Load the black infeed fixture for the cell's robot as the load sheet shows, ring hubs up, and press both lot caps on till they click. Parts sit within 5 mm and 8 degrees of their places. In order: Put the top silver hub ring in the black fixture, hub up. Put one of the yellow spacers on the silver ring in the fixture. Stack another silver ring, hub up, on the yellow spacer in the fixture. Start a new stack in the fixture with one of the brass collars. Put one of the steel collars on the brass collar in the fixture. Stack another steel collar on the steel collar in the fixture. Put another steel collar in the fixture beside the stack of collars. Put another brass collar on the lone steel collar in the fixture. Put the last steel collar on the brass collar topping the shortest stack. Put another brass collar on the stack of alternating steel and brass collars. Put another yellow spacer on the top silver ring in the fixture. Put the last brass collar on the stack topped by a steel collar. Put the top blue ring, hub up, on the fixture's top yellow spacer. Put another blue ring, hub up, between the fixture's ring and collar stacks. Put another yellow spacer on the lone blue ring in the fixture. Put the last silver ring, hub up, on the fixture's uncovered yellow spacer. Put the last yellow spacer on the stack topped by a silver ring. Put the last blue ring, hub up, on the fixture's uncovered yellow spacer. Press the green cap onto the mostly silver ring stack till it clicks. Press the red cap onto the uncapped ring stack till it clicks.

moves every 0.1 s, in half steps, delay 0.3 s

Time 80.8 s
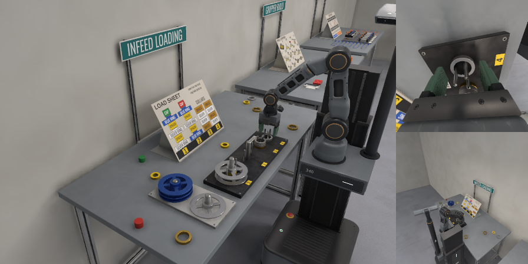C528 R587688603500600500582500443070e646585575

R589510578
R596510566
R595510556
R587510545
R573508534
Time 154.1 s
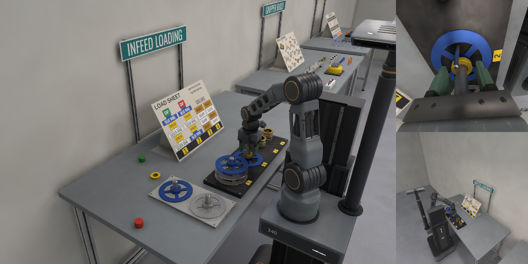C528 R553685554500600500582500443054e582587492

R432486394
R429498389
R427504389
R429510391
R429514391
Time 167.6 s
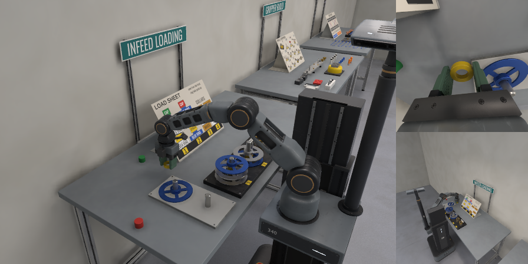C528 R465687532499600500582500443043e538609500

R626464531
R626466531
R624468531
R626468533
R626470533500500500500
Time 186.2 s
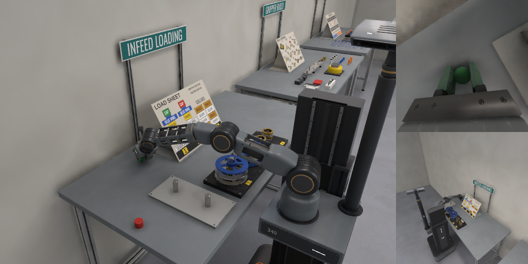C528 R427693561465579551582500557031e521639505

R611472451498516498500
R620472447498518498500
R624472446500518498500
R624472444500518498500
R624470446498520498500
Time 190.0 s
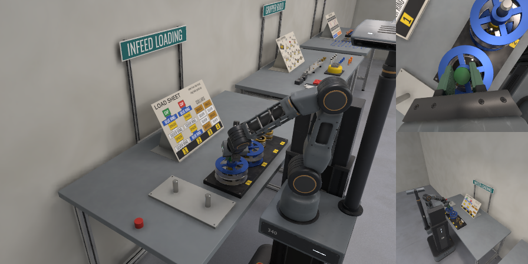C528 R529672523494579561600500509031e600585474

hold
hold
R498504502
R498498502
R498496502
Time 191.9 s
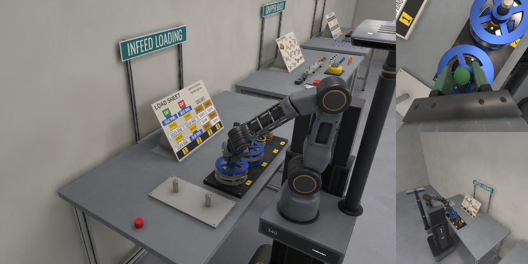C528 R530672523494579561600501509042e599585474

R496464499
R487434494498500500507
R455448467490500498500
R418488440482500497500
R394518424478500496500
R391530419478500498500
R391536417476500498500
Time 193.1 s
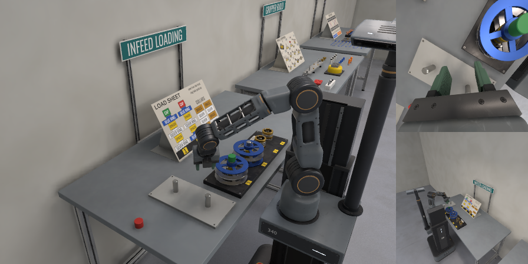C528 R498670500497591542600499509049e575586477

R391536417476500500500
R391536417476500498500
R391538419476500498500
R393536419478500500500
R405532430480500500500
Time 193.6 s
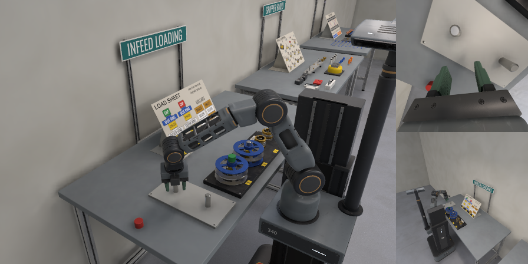C528 R470678479498597522600500509049e548597473

R420528438482500501500
R441522457486500499500
R460514472492500501500
R482508487496502501500
R493504495
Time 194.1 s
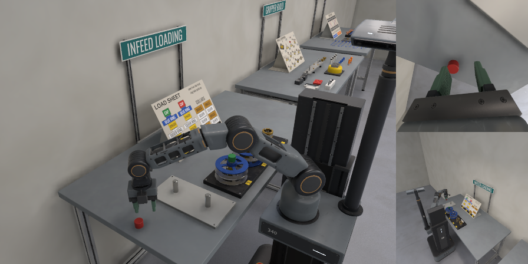C528 R445685460500600504600499510049e526618468

hold
hold
hold
R500512500
R502528500
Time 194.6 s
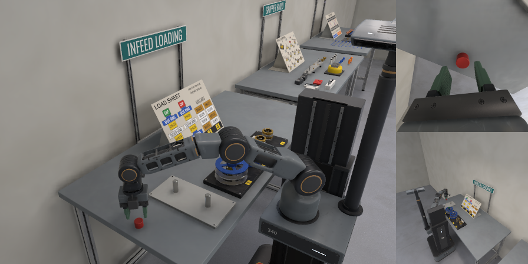C528 R440687456500600500600500509049e522625467

R502538500
R502538498
R500536498
R502532498
R502518500
R500506500
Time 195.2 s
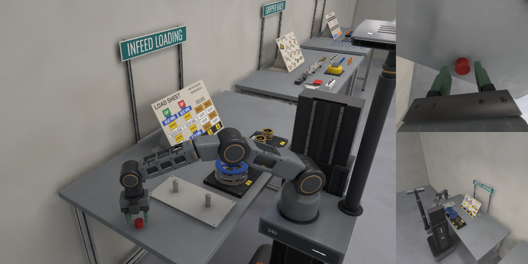C528 R440694456500600500600500509049e521626467

hold
R500500500500500500469
hold
hold
hold
hold
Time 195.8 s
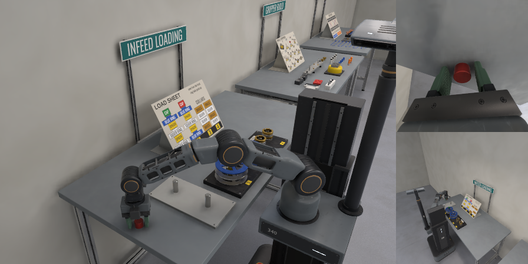C528 R440698456500600500600500509049e521627467

hold
hold
hold
R505470507
R515442517
R542436546
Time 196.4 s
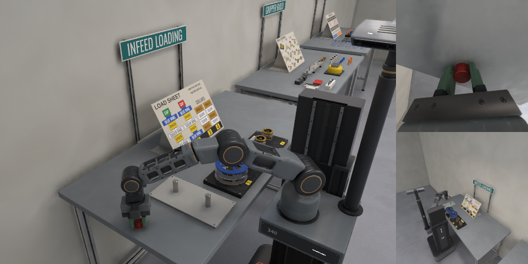C528 R440698456500600500600500509031e521627467

R567450575
R583458593
R585462593
R585466593
R584466595
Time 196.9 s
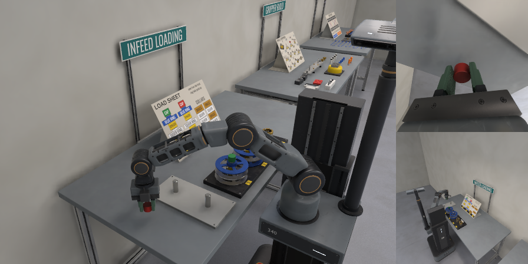C528 R450686467499600500600501509031e529614471

R586464595
R587464593
R587466593
R587468591
R591470590
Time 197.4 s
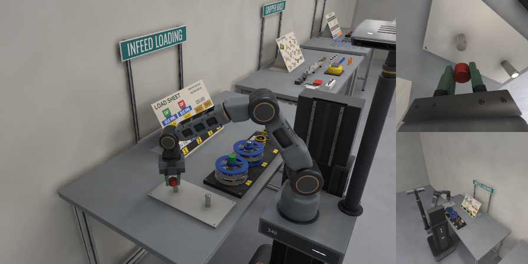C528 R472677491499600500600501509031e548597481

R595472589
R598476585
R601480582
R604484576500500500500
R608488575
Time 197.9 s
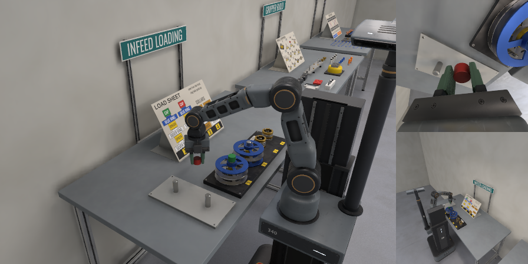C528 R496670514500600500600500509031e566589485

R611492571
R614494568500498498500
R614496564
R613498561500500498500
R600500555
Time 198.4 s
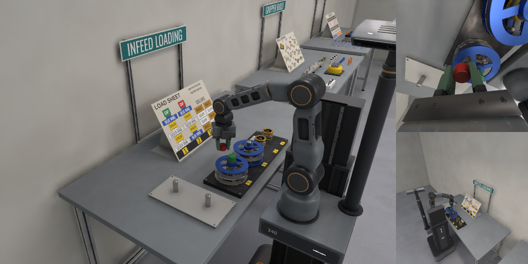C528 R524667533499600500600501509031e582585483

R583500546
R561500534
R541500522
R520500512
hold
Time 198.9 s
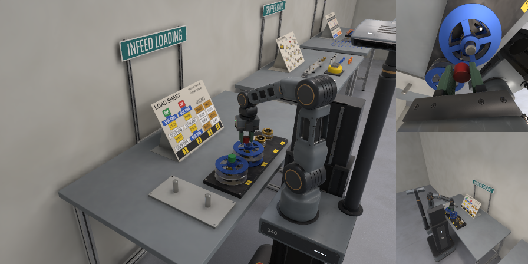C528 R549666547499600500600501509031e588585480

hold
hold
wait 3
R499504516
R497508530
R497516528
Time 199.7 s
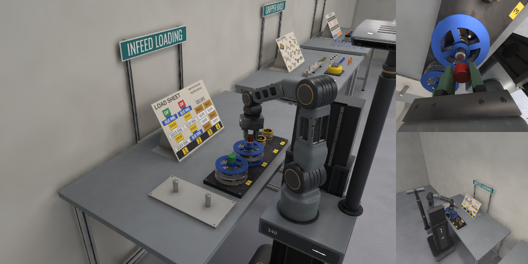C528 R553667549500600500600500509031e588585480

R499522514
R501526504
R500524500
R500514498
hold
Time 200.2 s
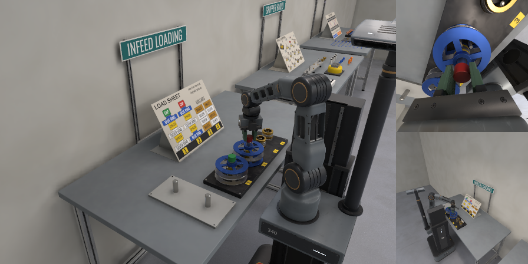C528 R553670554500600500600500509031e586585485

R500506502
R500500500
hold
R500504500
R500510500
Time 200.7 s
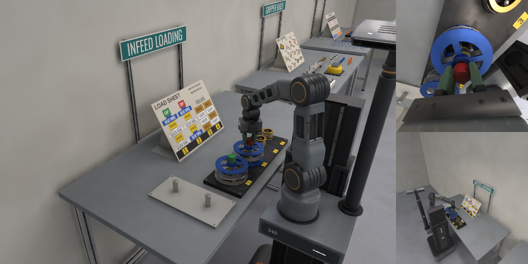C528 R553673554500600500600500509031e585586486

R500514500
R500516500
hold
R500516502
hold
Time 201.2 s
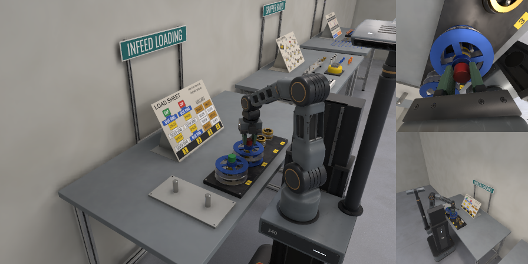C528 R553674554500600500600500509031e585585487

hold
R500510502
R500506502
R500500502
R500496502
hold
hold
R500500500
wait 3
R500500500500500500511
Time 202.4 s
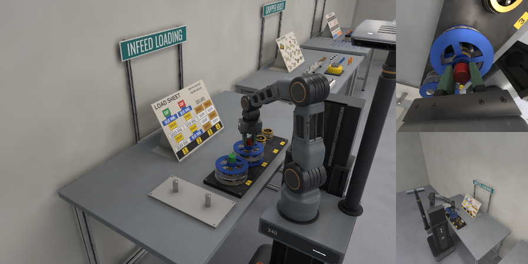C528 R553674553500600500600500509031e585586486

hold
hold
hold
hold
hold
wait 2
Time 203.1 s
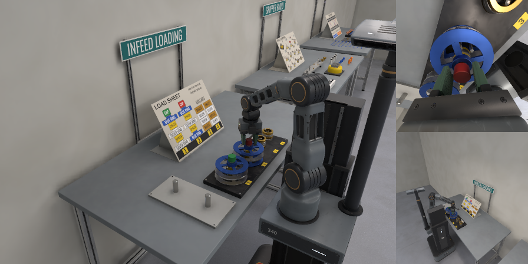C528 R553674554501600500600499509042e585586486

R500472500
R500442500500500502540
R504416491500500502540
R512406478500500500540
R520410459500500500540
R526422446498500500540
R528440446498500500540
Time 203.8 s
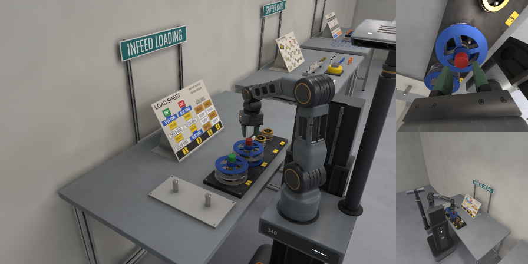C528 R553661552500600500600500509042e587585482

R525454454498500500532
R519468465
R512480478
R506490489
hold
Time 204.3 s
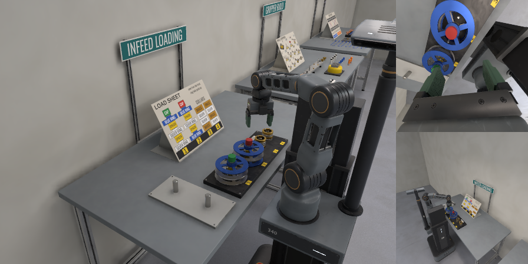C528 R560644540499600500600501509084e595586466

hold
hold
hold
hold
hold
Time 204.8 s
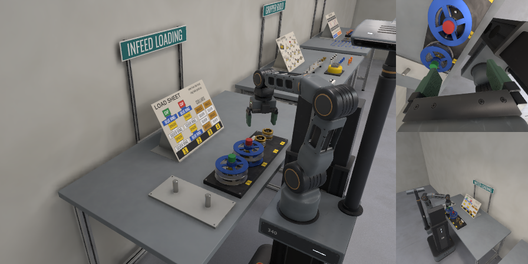C528 R561642538500600499600500509094e597586462

hold
hold
hold
hold
hold
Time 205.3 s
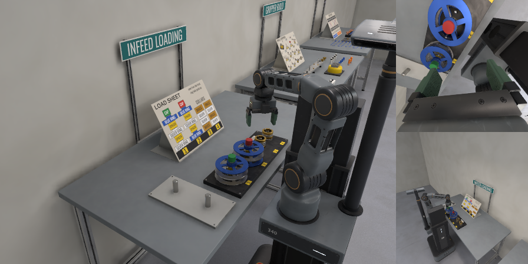C528 R561642538500600499600500509094e597586463

done
